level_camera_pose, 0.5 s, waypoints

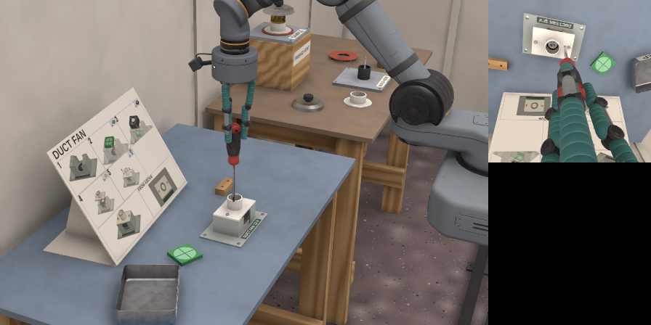R -12 703 1534, 0 100 1, 50 1 -87, 31. Base. Camera 1792, 1 45 89, 100 -2 0
R497676633500600501550501413031 B500500500

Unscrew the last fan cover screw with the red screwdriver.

R497679632500600501487501401000
